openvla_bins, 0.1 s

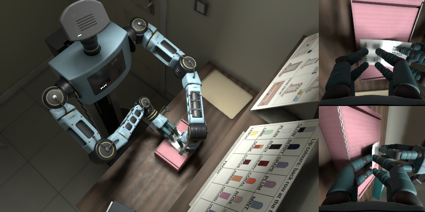R 69 149 1284, 69 70 19, 38 -13 -92, 0, tips 19 -5 130, 19 7 130, -19 6 130, -19 -5 130. L 133 188 1261, -9 38 92, -78 -60 17, 14, tips 19 15 131, 19 -15 131, -19 -15 131, -19 15 131. Base. Camera 2151, -1 -46 -89

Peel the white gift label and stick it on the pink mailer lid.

128 128 128 128 128 128 0 128 128 128 128 128 128 128 128 128 128 128 128 128 130 131 127 129 127 32 128 128 128 128 128 128 128 128 128 128 128 128 128 128 128
